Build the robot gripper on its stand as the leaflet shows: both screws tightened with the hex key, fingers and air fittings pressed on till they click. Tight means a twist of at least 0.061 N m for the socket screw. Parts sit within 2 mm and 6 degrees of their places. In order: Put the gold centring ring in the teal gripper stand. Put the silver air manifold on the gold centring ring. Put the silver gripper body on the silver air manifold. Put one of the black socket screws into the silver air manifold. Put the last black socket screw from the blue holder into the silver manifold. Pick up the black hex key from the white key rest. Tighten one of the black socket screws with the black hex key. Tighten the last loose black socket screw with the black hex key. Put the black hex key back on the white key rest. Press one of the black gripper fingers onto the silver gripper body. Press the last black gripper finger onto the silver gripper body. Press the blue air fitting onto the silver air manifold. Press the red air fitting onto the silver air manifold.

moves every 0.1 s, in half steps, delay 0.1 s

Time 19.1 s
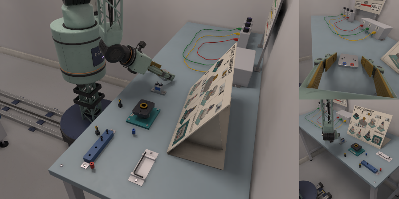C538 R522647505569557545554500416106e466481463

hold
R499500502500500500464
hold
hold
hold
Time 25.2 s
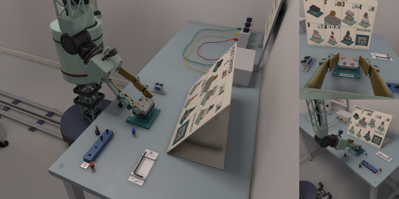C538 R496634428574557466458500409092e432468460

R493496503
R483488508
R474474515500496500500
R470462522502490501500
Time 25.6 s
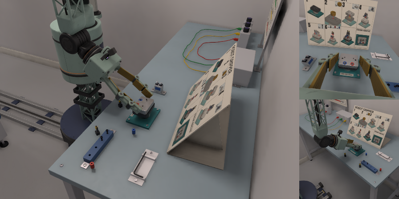C538 R495633429574557466458500409091e431467461

R480462528502476504500
R499472532502460504500
R514482534501450506465
R518488535501444506500
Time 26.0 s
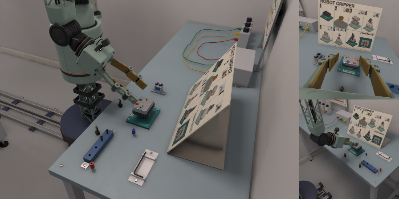C538 R491626435578559477473499404091e423459466

R521492539503444507500
R525500536503442507500
R527500540500438507500
R529502541499434506500
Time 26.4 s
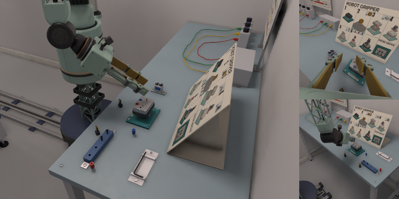C538 R496624443578562509512499401056e424458468

R534504547499428506500
R537508551498424508500
R542514554495420509500
R543520557494418506500
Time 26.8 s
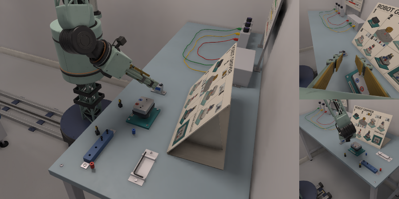C538 R502624452561567543558499419056e436462466

R536522548497434505500
R524522534498460503500
R513514517499482502500
R506508509500492500500
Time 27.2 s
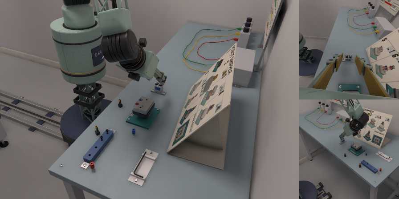C538 R510628461533571563588500453056e455470467

hold
hold
R500500500
hold
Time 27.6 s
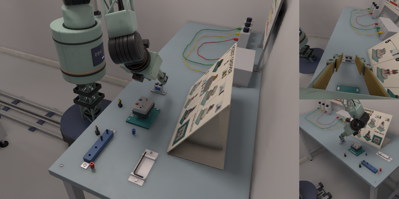C538 R510630463530571564590500457056e457471467

hold
R502506504
R504516509
R507532516
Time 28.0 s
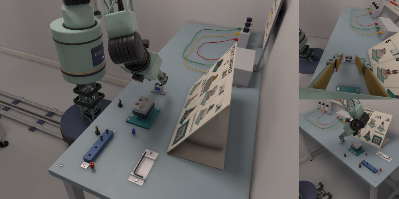C538 R511630463531571564590500456056e457471467

R509544520
R511548523
R510546522
R508534517498502499500
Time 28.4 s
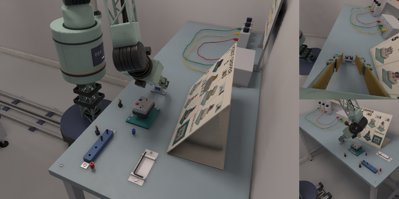C538 R513639467531570564590501457056e461476464

R505524510
R503514507
R501508503
hold
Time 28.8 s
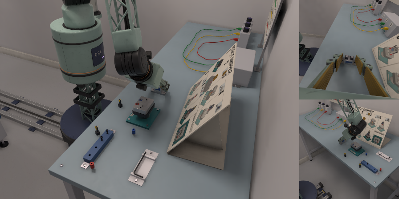C538 R514644470531570564590500456056e463479463

R500500500
R500500500500500500471
hold
hold
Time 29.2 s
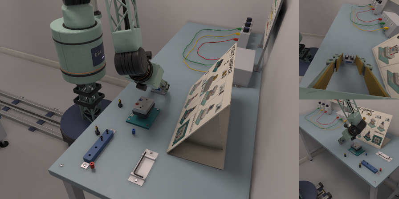C538 R514644470531570564590500456056e464479463

hold
hold
hold
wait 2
R500488500
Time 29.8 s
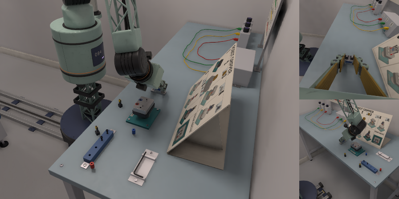C538 R514644470531570564590500456035e464479463

R499474497500502500500
R496458491500510500500
R492450479500522500500
R482440456500546500500
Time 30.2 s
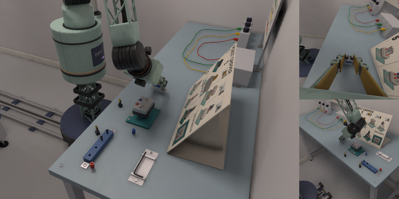C538 R514638468534571562587500451035e461475465

R473436437501568498500
R468440422499582497500
R468450419499586497500
R469460425500582500500
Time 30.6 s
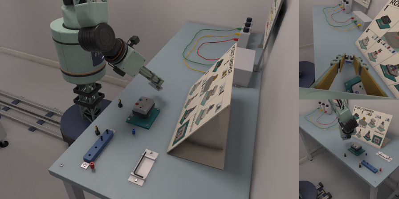C538 R508626455560570538553500415035e444461470

R470468430500574500500
R473478434499568502500
R474486439499564502500
R476490443499562502500
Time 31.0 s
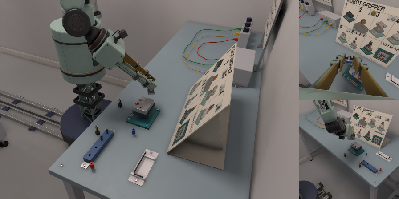C538 R502620440571570503503500400035e432451477

R479500447499558502500
R480508452499552502500
R486516466497538501500
R491520480497522501500
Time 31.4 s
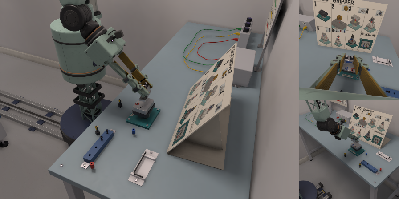C538 R497620430567570476465501406035e431447481

R496516491499510502500
R499508497499504502500
R500502500
hold
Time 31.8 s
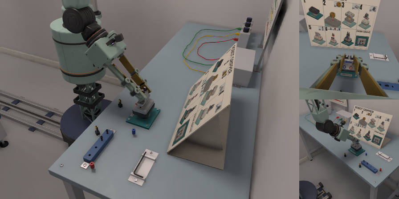C538 R496623428565570471459500409035e433449479

hold
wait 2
R500502500
R500506500
R500510500
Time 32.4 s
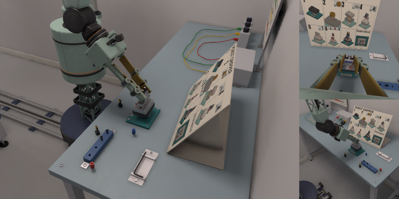C538 R496623428565570471459500409035e434449479

R502512501
R500512500
R500510500
R500510500
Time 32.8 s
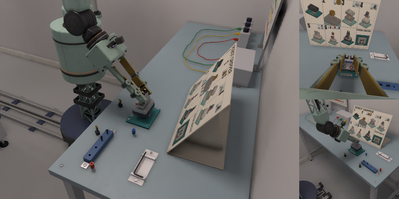C538 R496626428565570470459500409035e434451477

hold
R500502500
hold
hold
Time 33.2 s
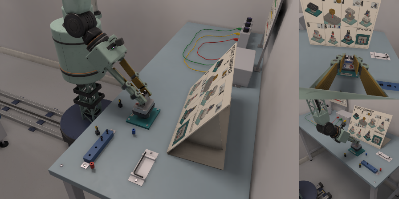C538 R496627428565570471459500409035e435452476

R500502500500502500515
R500502500500502500512
hold
hold
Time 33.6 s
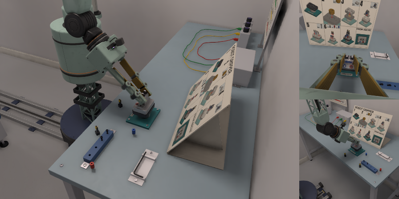C538 R496627428565570470458500409035e435452476

hold
hold
hold
hold
hold
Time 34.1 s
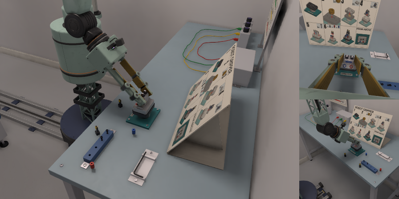C538 R496627428565570470458500409047e435452476

hold
R496496502
R487486506
R475474510502498501500
R462464512501494503500
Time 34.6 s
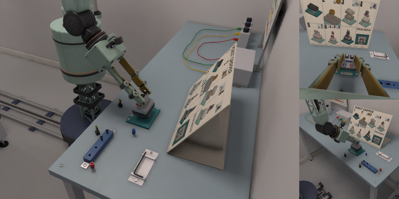C538 R495625429565570470458500409047e434451477

R461466506503488507500
R468478494505480510500
R476494483506472513479
R477502476505468515500
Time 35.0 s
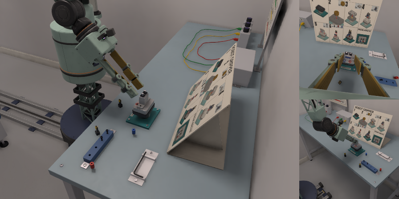C538 R488619430564574478468500405047e426445483

R480504476504470517500
R481504474503470518500
R481504474501468517500
R479506473500464519500
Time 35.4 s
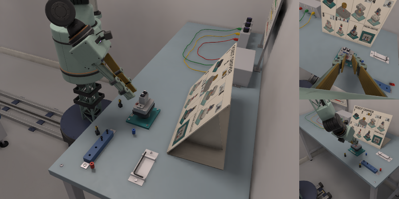C538 R483620425558581494490500400026e423445481

R478508470499462521500
R479510466498460522500
R476512462494454525500
R474514458490448527500
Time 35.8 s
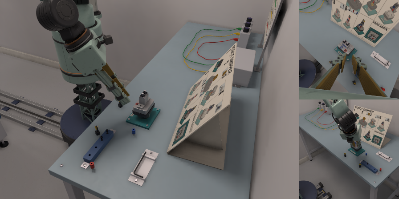C538 R478622418546588509519500402026e425449477

R470518453488442530500
R465522446482434533500
R463526437475426534500
R463530437471424532500
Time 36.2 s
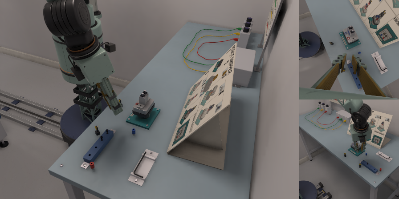C538 R471625407521597515560499420026e431455472

R468532441469432528500
R479530461475452518500
R490522482484472511500
R495514492490488508500
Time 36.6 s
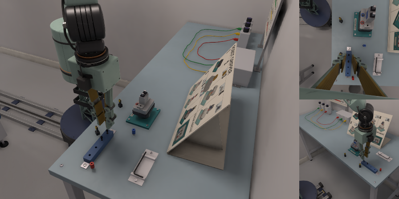C538 R464631397503600503588499452026e438459470

R501506498
R500502500496498502500
hold
hold
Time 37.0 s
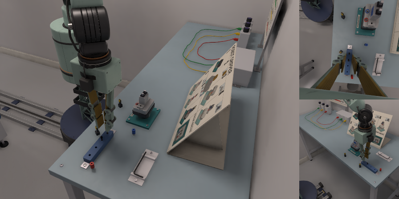C538 R464633396500600500590500456026e440460470

hold
hold
R501512503
R501524503
R501536503
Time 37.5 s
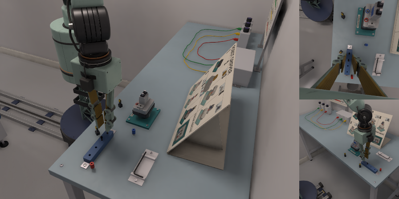C538 R464633396500600500590500456026e440460470

R500536500
R500526500
R500514500
hold
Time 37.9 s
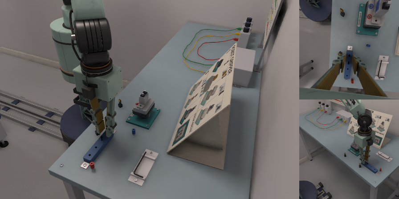C538 R464640396500600500590500456026e441464466

hold
hold
R500500500500500500474
hold
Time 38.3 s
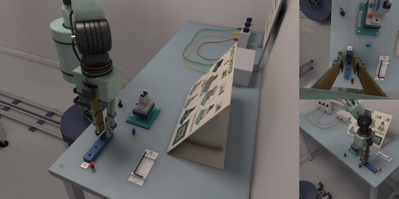C538 R464641396500600500590500456026e441464466

hold
hold
hold
hold
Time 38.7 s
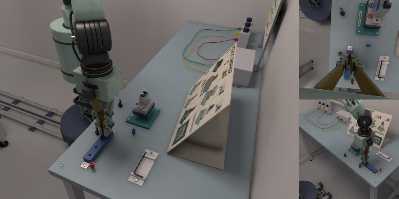C538 R464641396500600500590500456007e441464466

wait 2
R500484500
R502466501
R507448504
R518442513500498500500
R540444530502492501500
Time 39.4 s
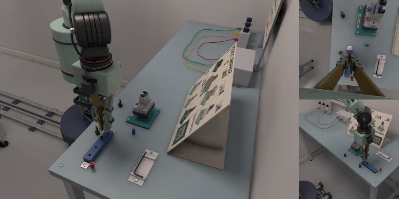C538 R465635397500600499590500456007e440460470

R563446546502488501500
R578456557502486501500
R582460565503486499500
R582472565503486499500
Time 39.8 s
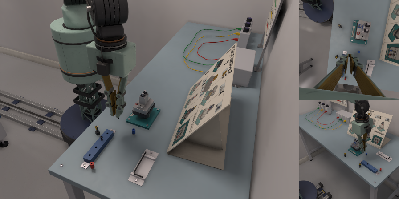C538 R476623405499600499593500462007e446452480

R576482559503486499500
R557496545504490498500
R532506529
R512510512
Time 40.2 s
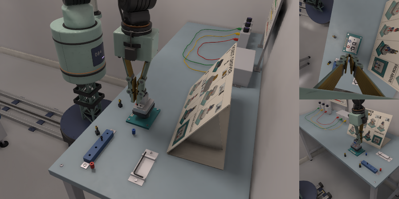C538 R492619417498600499596501471007e455448489

R504506505502498497500
hold
R500500500500500500500
hold
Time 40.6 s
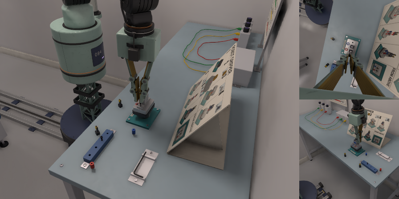C538 R494620419500600500596500472007e455449489

hold
hold
R502502501
R502506504
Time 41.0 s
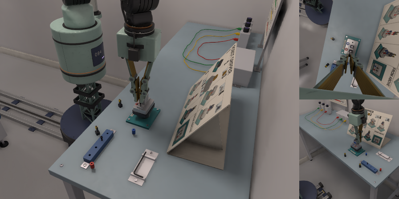C538 R494620419500600500596500472007e455449488

R502508504
R501510503
R499510502
R500512500
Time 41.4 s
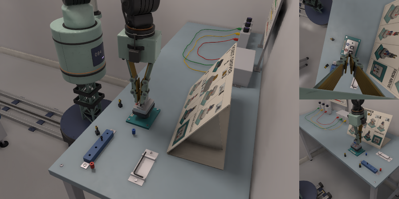C538 R494622419500600500596500472007e456449488

R500510500
R500510500
R500512500
R500512500
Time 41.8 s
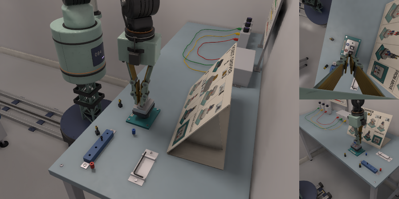C538 R494624419500600500596500472007e456451487

R500512500
R500510500
R500510500
R500510500
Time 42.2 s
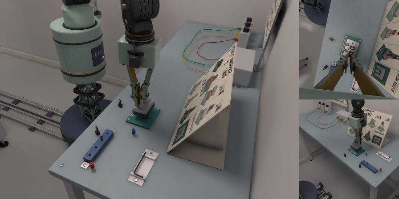C538 R494627419500600500596500472007e457452486

R500510500
R500510500
R500508500
hold
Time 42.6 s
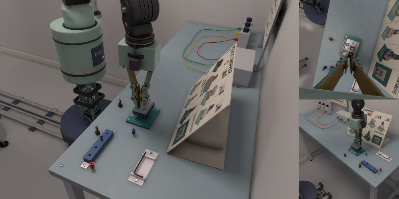C538 R494629419500600500596500472007e458453485

hold
R500500500
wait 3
R500500500500500500514
R500500500500500500507
hold
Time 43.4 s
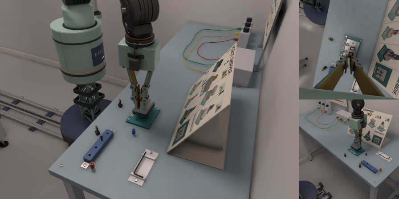C538 R494629419500600500596500472007e458453485

hold
R500496500
R500486500
R494476491500492500500
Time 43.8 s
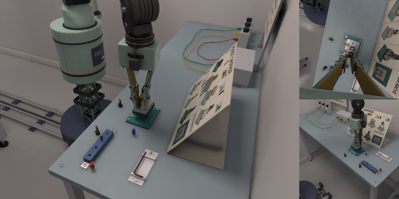C538 R494628419500600500596500472014e458453485

R476476474500474500500
R456484454500456500500
R441496440500442500500
R435504434500434500512
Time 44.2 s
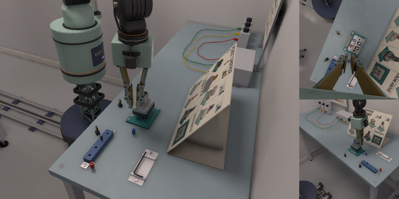C538 R488624413500600500600500495014e454452484

R433510430500432500500
R432514432500432500500
R432522432497432501500
R434528431497432501500
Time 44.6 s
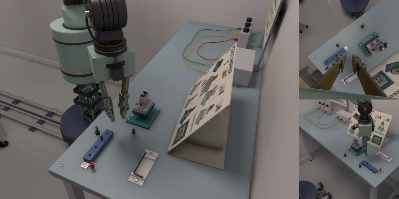C538 R473626399501600501590499543026e445456475

R446528446497444501500
R467526466496466502500
R485518486496484502500
R494510494496494502500
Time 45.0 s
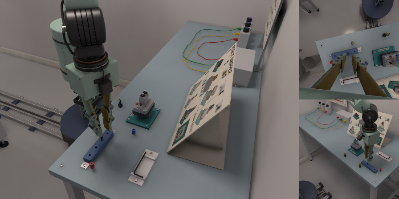C538 R463632389501600501570498571026e439462467

R498504496
hold
hold
hold
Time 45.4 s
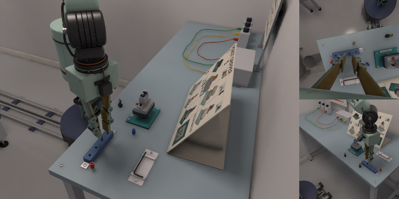C538 R463633388500600500569500573026e439463466

R500500500
R500500500500498500500
hold
R500500500
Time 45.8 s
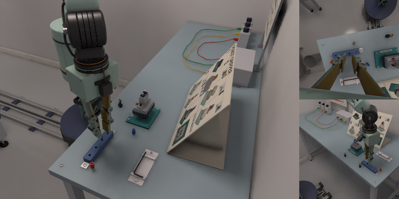C538 R463633389500600500568500573026e439463466

hold
R500508500
R500518500
R500530500
R500536500
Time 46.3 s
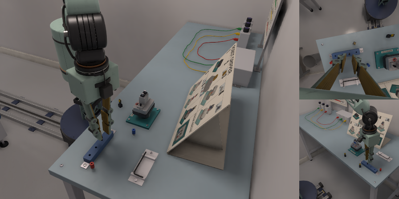C538 R463635388500600500568500573026e439464466

R499530502
R500520500
R500506500
R500502500
